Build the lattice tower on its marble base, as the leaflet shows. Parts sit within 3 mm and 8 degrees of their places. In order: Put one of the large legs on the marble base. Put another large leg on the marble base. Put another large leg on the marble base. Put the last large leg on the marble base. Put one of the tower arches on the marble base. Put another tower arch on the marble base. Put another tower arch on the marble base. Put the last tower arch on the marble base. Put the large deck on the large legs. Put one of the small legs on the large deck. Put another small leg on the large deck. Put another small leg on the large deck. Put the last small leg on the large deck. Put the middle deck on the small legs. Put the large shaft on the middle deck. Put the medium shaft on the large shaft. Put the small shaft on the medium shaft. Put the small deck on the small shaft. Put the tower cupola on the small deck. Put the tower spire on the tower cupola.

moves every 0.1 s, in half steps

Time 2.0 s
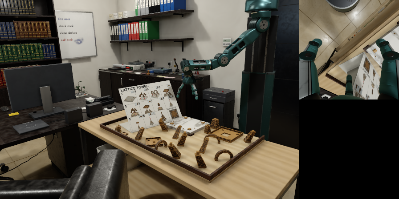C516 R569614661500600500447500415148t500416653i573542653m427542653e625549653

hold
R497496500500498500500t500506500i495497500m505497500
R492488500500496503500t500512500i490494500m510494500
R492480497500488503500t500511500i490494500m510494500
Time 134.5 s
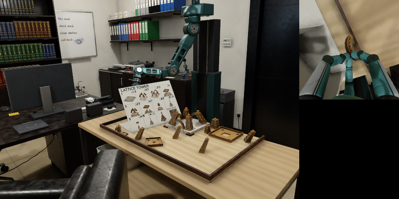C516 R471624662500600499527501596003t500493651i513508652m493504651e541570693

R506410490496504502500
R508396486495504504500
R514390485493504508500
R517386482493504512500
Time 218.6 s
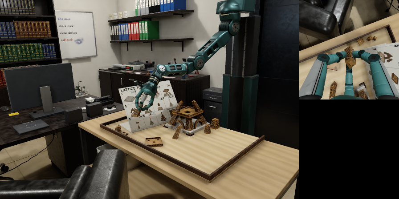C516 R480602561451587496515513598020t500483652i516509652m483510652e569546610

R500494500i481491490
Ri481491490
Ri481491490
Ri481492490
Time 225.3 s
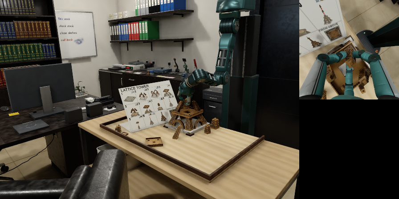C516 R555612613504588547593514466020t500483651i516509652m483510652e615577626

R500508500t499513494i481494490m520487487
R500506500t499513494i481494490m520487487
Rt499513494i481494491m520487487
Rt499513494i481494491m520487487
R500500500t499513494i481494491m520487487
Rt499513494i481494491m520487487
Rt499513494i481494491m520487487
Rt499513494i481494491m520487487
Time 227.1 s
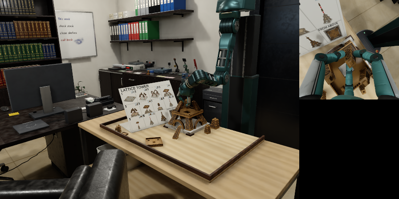C516 R555613613504588547593514466029t500478651i520512652m479512652e615577626

Rm497502501
hold
R499494497
R500486493
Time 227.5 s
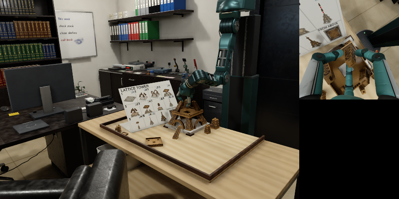C516 R555613613504588547593514466037t500473652i523513652m476514653e615577626

R499470486
R497454477
R495440469499502502500
R495432462498504503500
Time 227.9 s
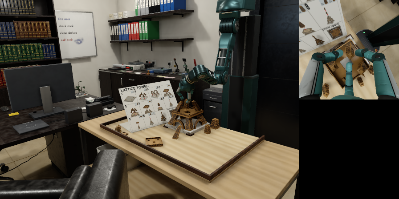C516 R555603609503588547593515466037t500473652i523514652m476514653e612575621

R496440457493506507500
R492458455485510512500
R489484446481512516500
R482506433476514516500
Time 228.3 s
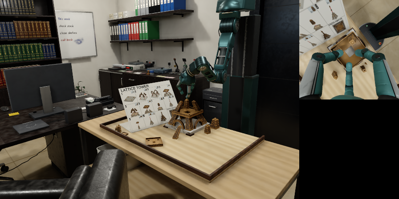C516 R553594598498593538589519458037t500473652i523514652m476514653e608572614

R481528420473518514500
R477546408467526512500
R475560407464534513500
R473570413463542515500
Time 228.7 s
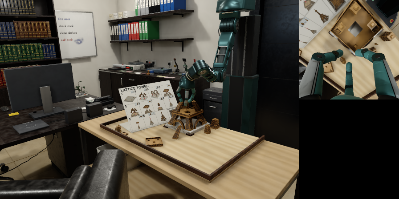C516 R548604579494598517577515438037t500473652i523514652m476514653e604568608

R475576426466542514500
R476580436470538514500
R479572454476528513500
R482558472485518509500
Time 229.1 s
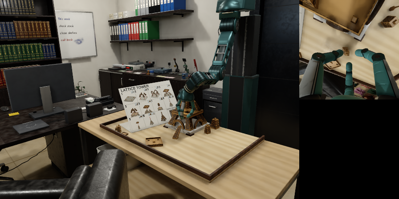C516 R542620565486599498556507418037t500473652i523514652m476514653e601564603

R485542486492508505500
R490524494
R494512499497500501500
hold
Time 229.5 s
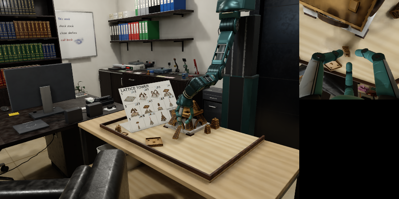C516 R540626562484599495553505415037t500473652i523514652m476514653e599563601

hold
hold
hold
R498504499
R497510498
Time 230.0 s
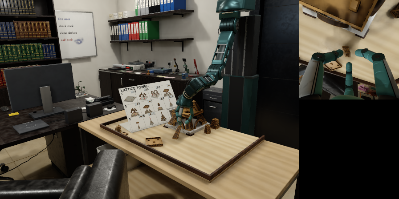C516 R540627562484599495553505415037t500473652i523514652m476514653e599563602

R493516496
R490522496
R487530494
R484534495501500498500
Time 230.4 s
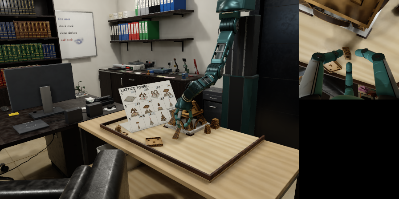C516 R538632562484599495553505415037t500473652i523514652m476514653e597560599

R484532495
R488526497
R492518498
R497510498
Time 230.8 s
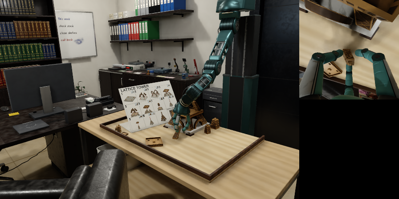C516 R535638561485599496553505415037t500473652i523514652m476514653e592554595

R498504499
hold
hold
Rt500502501i498499501m503498500
Rt500504501i496498501m505497500
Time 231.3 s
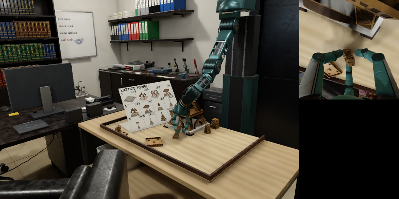C516 R535638561485599496553505415036t500474652i523513653m477513653e591553594

Rt500504500i496498500
Rt500506500i495497500m505497500
Rt500506500i494497500m505497500
Ri495497500m505497500
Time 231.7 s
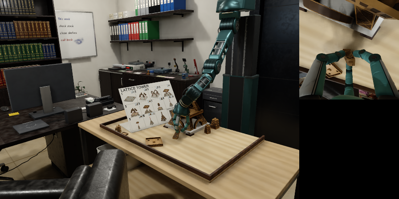C516 R535638561485599496553505415024t500480653i518510653m482511653e591553594

Rt500499499i495497499m500500499
Rt500505498i495497497m506496497
Rt500512495i488493493m514492493
Rt500517493i483490490m520488490
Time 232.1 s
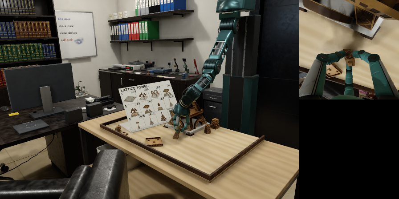C516 R535638561485599496553505415022t500480653i516509652m483510653e591553594

R500498500t500513494i486492492m516491492
R500494500m515491492
R500490500
R498484499t500513494
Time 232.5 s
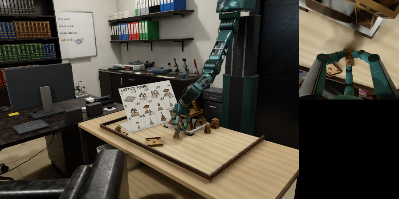C516 R535637561485599496553505415021t500481653i515509652m483510653e592554594

R500480500
R500476500
R500476500
R500482500
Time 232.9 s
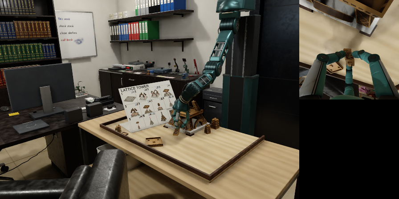C516 R535632561485599496553504415021t500481653i515509652m483510653e594557597

R500488500t500514493i486491492m515490491
R500492500t500516493i484490491m517489490
Ri484490491m517489490
Ri484490491m517489490
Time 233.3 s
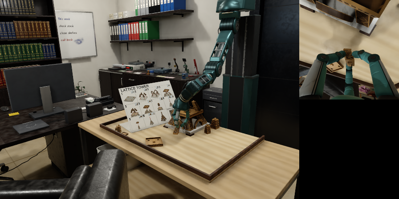C516 R535631561485599496553505415021t500481653i515509652m483510652e594557597

Ri484490491m517489490
Ri484490491m517489490
R500494500i484490491m517488490
R500486500i484490491m517488490
R501476503498498499500i484490491m517488490
